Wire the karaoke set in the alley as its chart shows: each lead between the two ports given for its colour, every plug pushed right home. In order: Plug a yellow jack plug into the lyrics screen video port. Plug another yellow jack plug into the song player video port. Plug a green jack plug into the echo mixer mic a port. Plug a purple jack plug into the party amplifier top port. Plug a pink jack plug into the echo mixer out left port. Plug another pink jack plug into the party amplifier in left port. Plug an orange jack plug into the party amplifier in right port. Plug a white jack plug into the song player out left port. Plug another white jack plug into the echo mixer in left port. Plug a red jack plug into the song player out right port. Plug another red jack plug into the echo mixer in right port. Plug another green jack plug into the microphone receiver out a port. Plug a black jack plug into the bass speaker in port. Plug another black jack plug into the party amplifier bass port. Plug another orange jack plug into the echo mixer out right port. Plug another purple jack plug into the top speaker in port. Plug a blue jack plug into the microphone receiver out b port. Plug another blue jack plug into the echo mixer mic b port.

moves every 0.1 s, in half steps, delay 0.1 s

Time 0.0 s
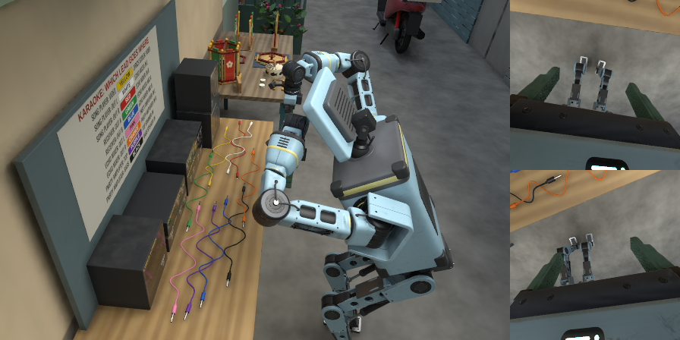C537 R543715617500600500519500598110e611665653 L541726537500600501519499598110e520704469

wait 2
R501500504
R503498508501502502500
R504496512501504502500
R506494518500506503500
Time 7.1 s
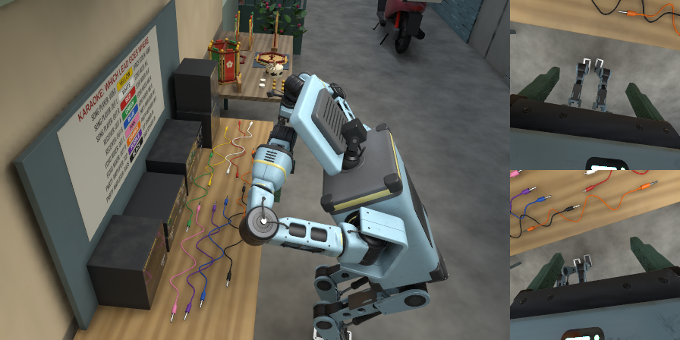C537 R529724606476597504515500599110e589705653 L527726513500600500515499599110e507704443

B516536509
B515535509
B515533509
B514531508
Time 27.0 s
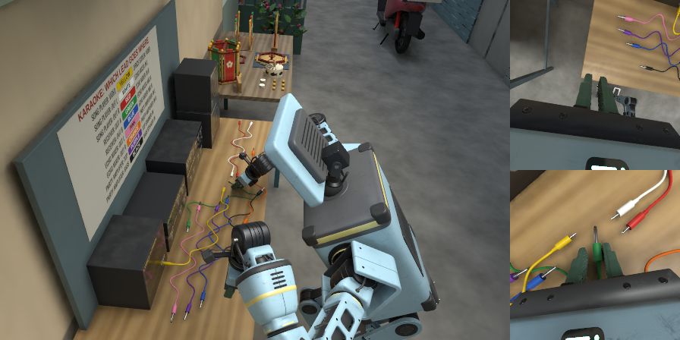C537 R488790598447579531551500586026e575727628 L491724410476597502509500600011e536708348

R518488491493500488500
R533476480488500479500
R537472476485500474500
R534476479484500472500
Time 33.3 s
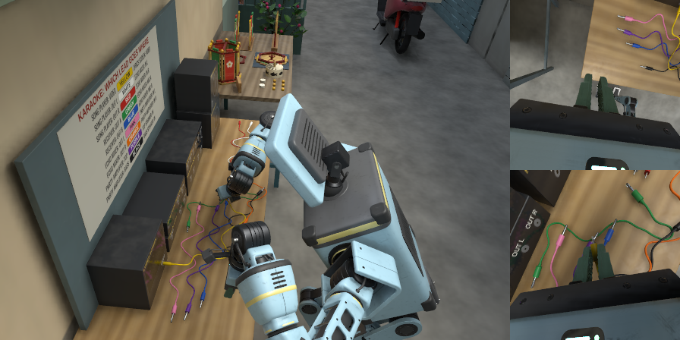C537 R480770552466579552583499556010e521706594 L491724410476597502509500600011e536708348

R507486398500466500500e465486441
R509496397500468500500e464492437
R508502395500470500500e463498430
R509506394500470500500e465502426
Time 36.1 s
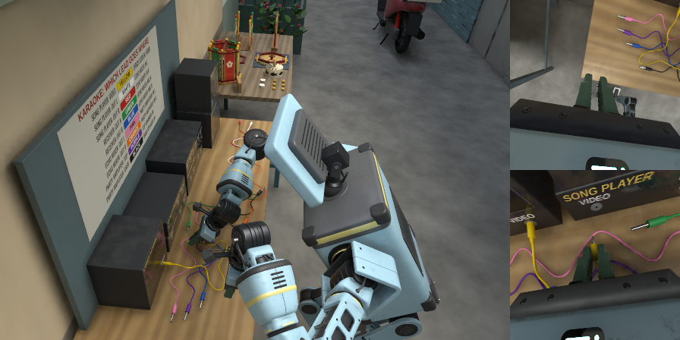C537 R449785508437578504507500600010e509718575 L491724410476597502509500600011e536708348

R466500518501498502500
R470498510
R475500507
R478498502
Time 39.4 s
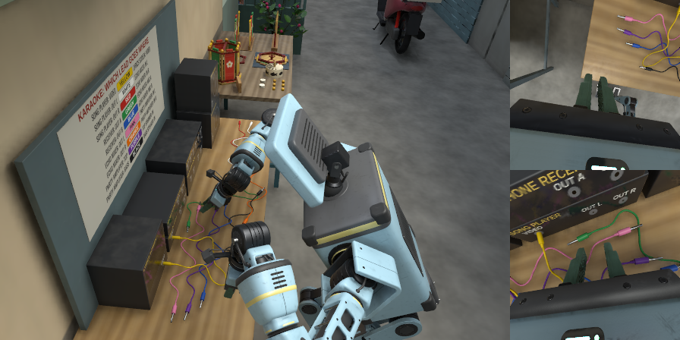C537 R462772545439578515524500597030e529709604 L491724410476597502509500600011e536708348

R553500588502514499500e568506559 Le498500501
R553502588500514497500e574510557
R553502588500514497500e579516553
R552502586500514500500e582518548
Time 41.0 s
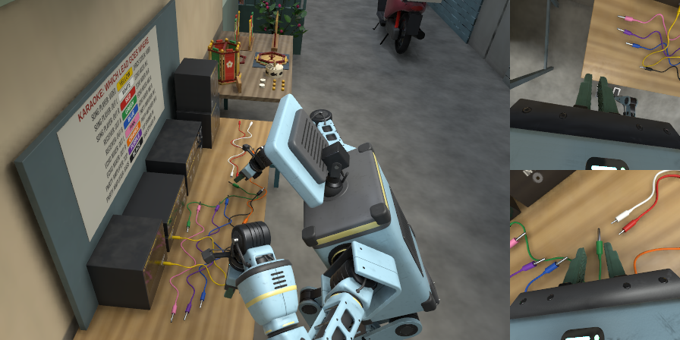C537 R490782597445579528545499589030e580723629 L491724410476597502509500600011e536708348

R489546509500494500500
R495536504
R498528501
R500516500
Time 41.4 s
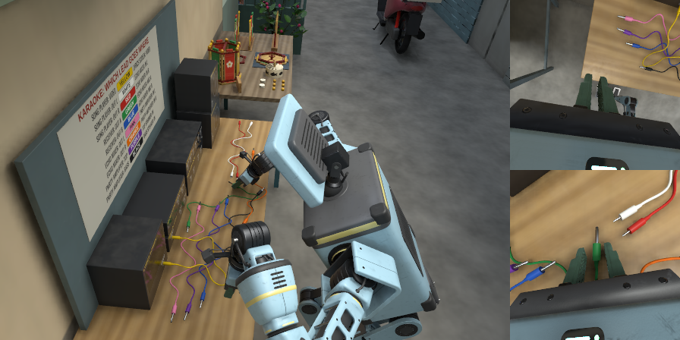C537 R489790598444578527542499591030e578724629 L491724410476597502509500600011e536708348

hold
hold
R500504500499500498470
hold
R500504500
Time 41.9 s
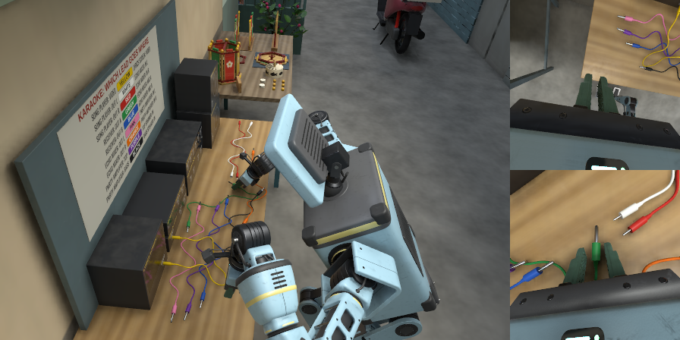C537 R489791598444579527543499590018e578724629 L491724410476597502509500600011e536708348

hold
hold
hold
hold
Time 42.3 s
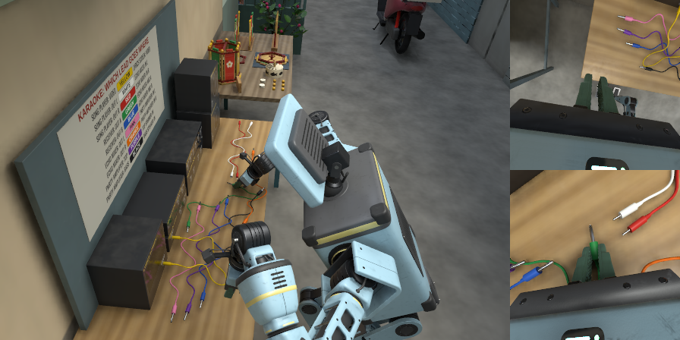C537 R489791598444579527543499590012e578724629 L491724410476597502509500600011e536708348

hold
R499474498
R495442496500498500500
R482424486500492500500
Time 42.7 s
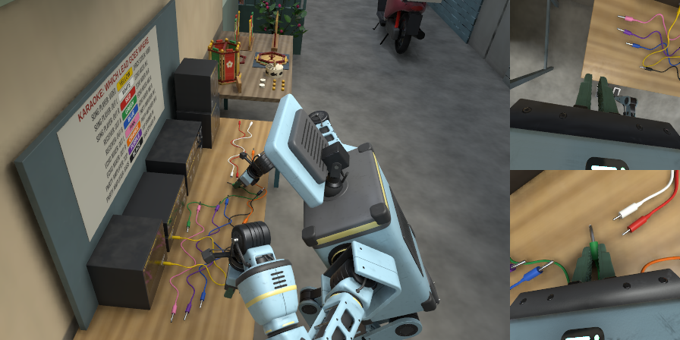C537 R488787598444579526542500591012e579723629 L491724410476597502509500600011e536708348

R467426477500484500500
R452440467500478500500e465474497
R438452459500474500500e450468491
R435452455500474500500e445466487
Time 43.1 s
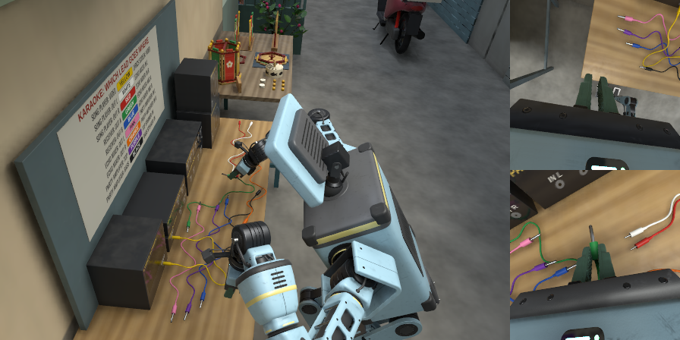C537 R480772592441579519530499595012e572718628 L491724410476597502509500600011e537707348

R436450456500474500500
R438448459500476500500
R440452465498478501500
R444470480
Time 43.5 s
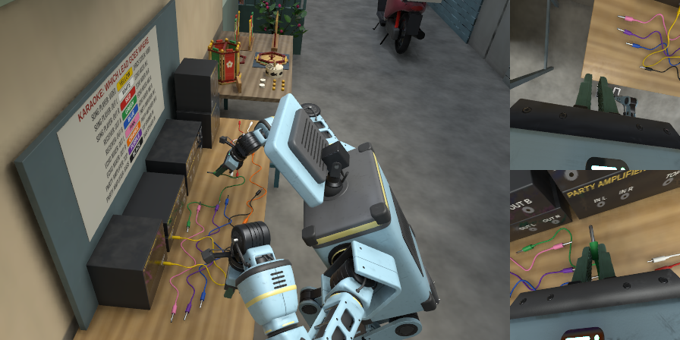C537 R466761583439579507511500599012e561712624 L491724410476597502509500600011e536708348

R451488495
R470498500
hold
hold
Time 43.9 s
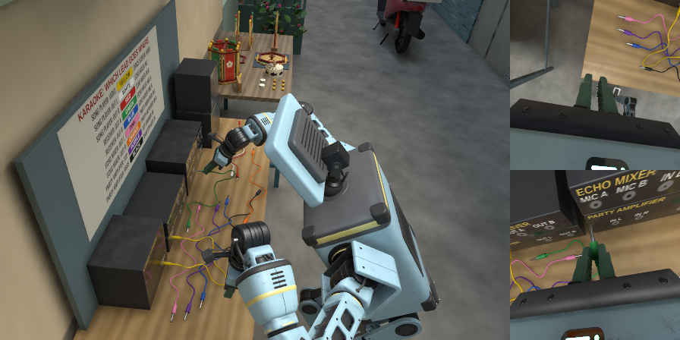C537 R457759581439579505508500600012e555711622 L491724410476597502509500600011e536708348

hold
R500500500
hold
R492500509
R479500522
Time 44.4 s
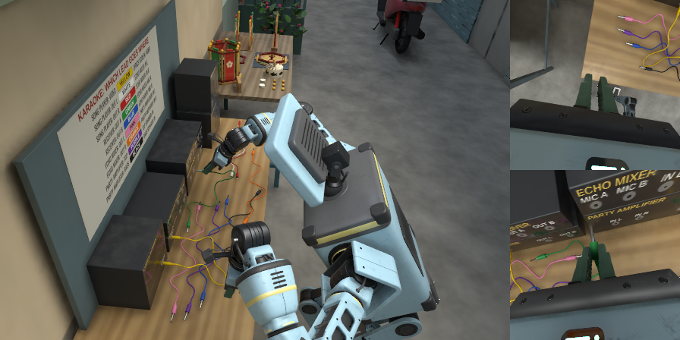C537 R457759581439579505508500600012e555711622 L491724410476597502509500600011e536708348

R470502523
R469502516e483490491
R473500508
R475498504
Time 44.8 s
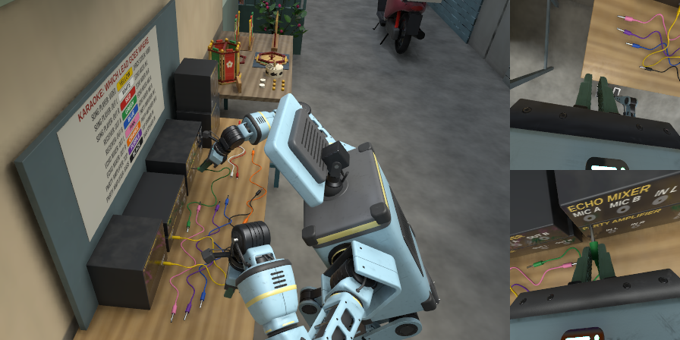C537 R451759585439579505508500600012e552709620 L491724410476597502509500600011e536708348

R483500501
R493500501
hold
hold
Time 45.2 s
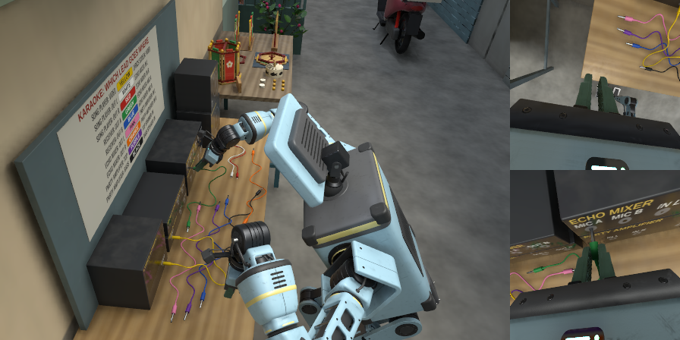C537 R448759586439579505508500600012e550709619 L491724410476597502509500600011e536708348

R488498501
R478498502
R474498502
R471498502
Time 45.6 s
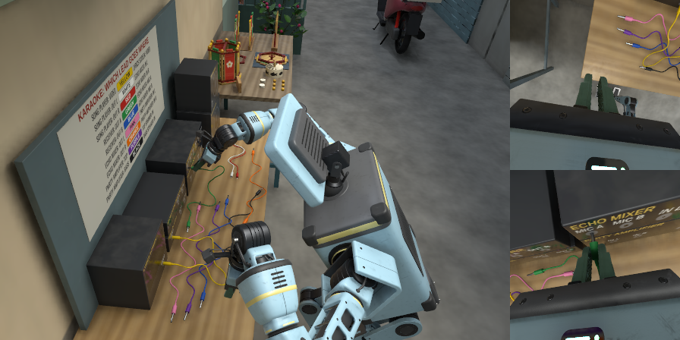C537 R445759586439579505508500600012e548709618 L491724410476597502509500600011e536708348

R470498503
R467500503
R475500504
hold
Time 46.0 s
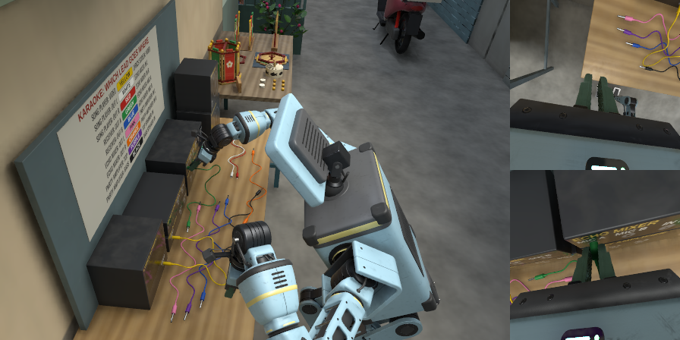C537 R442759586440580505508500600012e545709616 L492724410476597502509500600011e536708348

hold
hold
R491498502
R498498501501500504515
R500498500501500504514
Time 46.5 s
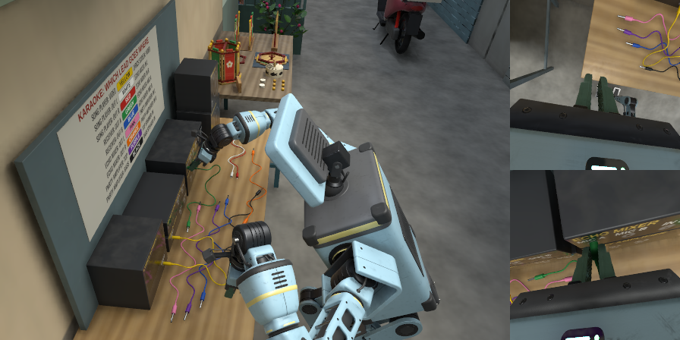C537 R442759586440580505508500600018e545709616 L491724410476597502509500600011e536708348

hold
hold
R504498499
R519480498
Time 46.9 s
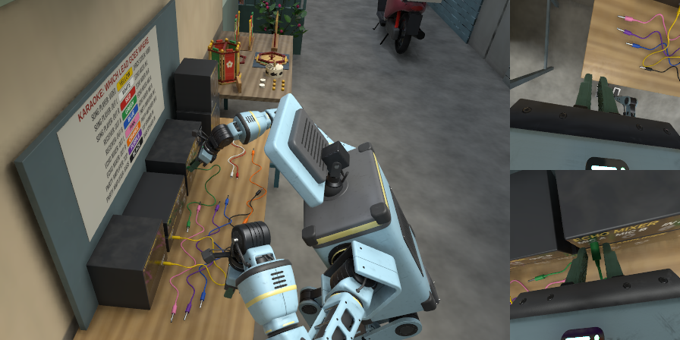C537 R442759586439579505508500600026e546709617 L491724410476597502509500600011e536708348

R532460496500502500504
R536460487500510500500e519478505
R530472480500520500500
R524484472499528498500
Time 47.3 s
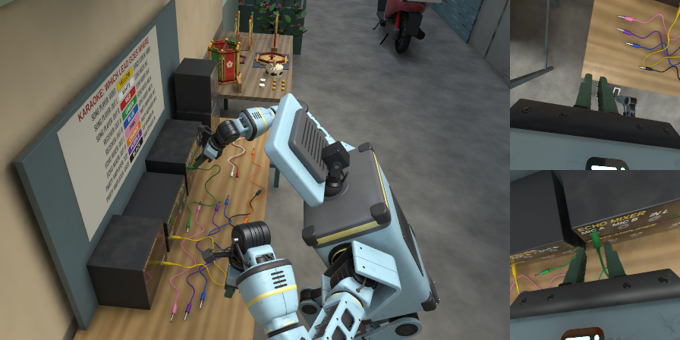C537 R449751584439579510516500599030e549706618 L491724410476597502509500600011e536708348

R523492467499532498500
R522494466502534499500
R523494467500534500500
R523498467500534500500
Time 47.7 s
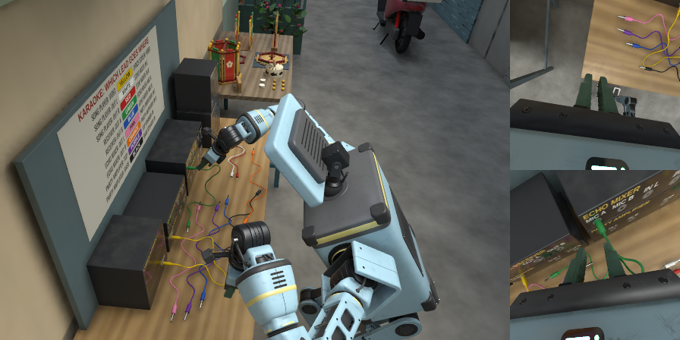C537 R454749577443579523537500593030e545703615 L491724410476597502509500600011e536708348

R521500468500534500500
R522502466500534500500e461476462
R523502464500536500500
R522500466500534500500
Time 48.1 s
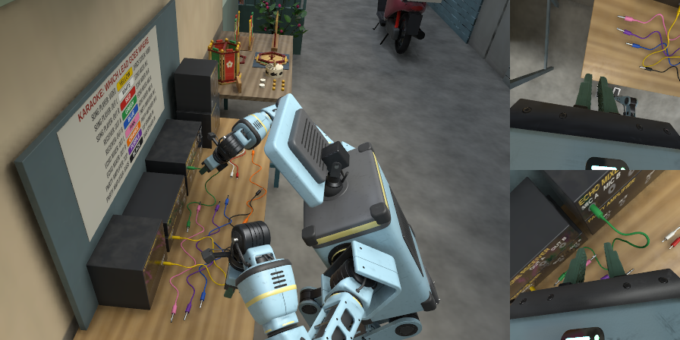C537 R459749569452578539563500577030e536698606 L491724410476597502509500600011e536708348

R523504467500534497500
R521514471499534498500
R518524474500534500500
R514536479500534500500
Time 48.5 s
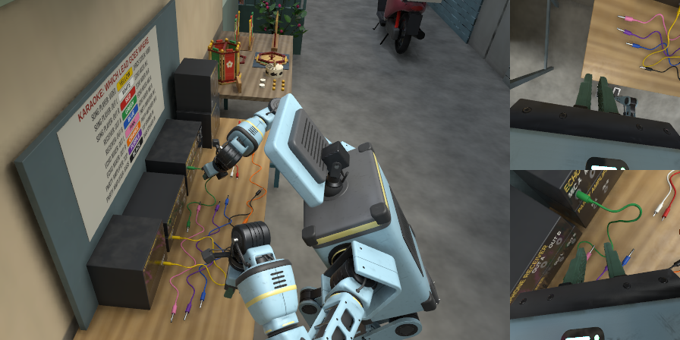C537 R464752562464578550581500558030e528697598 L491724410476597502509500600011e536708348

R514544482499534498500e465514464
R513550485499536498500e466514463
R512552483500534500500e466520463
R512552483500534500500e468532469
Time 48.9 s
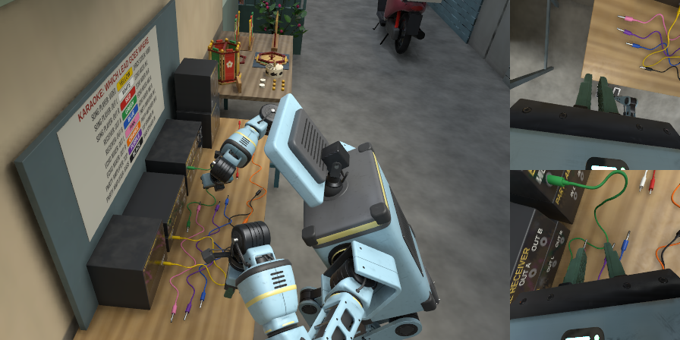C537 R467763559479579558594500535030e520701590 L491724410476597502509500600011e536708348

R512552483500534500500e469534466
R511554484500534500500e473532468
R511550484500532500500e477520467
R508528491500520500500
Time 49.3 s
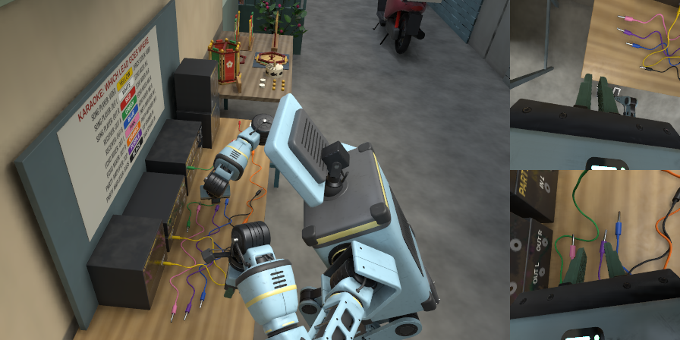C537 R470774555494578562600500509030e514707583 L491724410476597502509500600011e536708348

R503508498
hold
R500500500
R500504503500498500504
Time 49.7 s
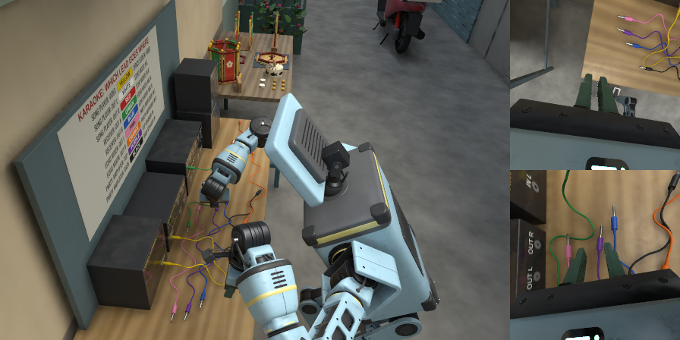C537 R470775555496579562600500507030e514708582 L491724410476597502509500600011e536708348

R502530519
R504556535499496498500
R504560532
R503548518
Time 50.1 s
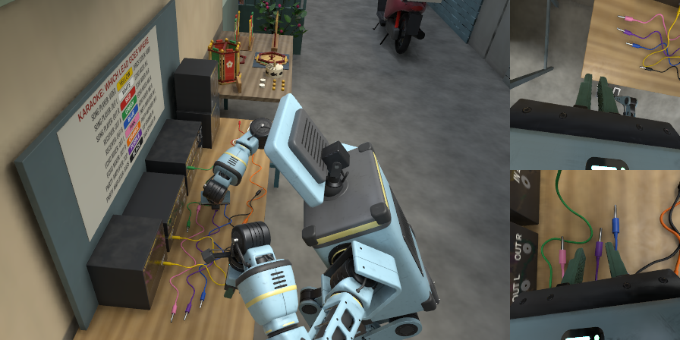C537 R471785560495579561600499509034e515713586 L491724410476597502509500600011e536708348

R501538507
R498530501e495510494
R500518500
hold
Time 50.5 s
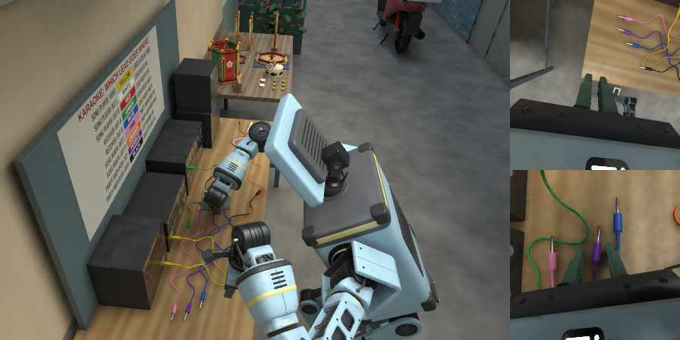C537 R471791561495579562600500509034e514715585 L491724410476597502509500600011e536708348

R500506500500500500466
hold
hold
R498506501497500500500
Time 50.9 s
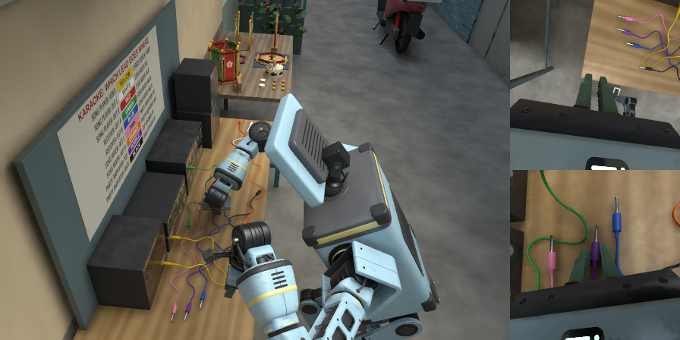C537 R471791561495578562600500509013e514715585 L491724410476597502509500600011e536708348

hold
hold
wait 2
R499476506
R505448514500498500500
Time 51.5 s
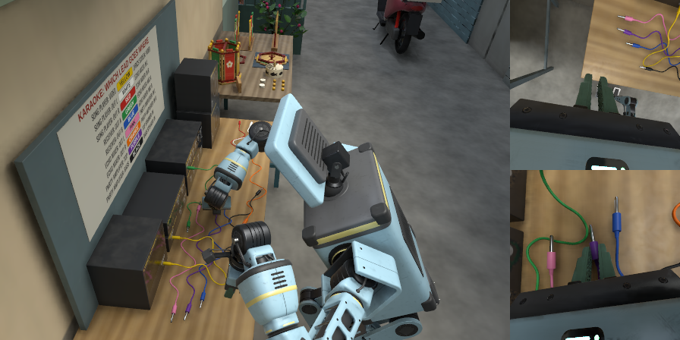C537 R471790561495579561600499509013e515714586 L491724410476597502509500600011e536708348

R518440534500486500500
R530452555500474500500
R534464570500470500500e569466576
R532474577500468500500
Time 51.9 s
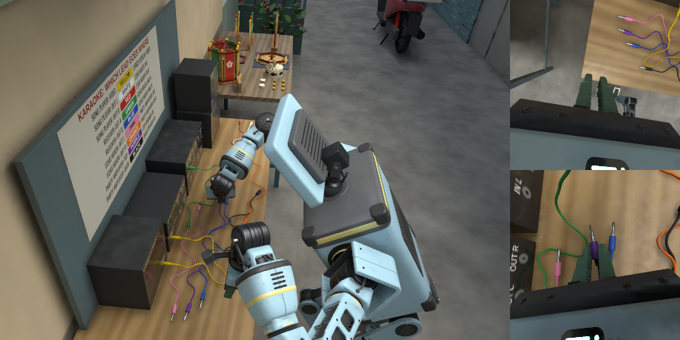C537 R475779570486579560597500522013e526707600 L491724410476597502509500600011e536708348

R522482577500466500500
R513488576502466499500
R507496575502466499500
R503498576501466502500
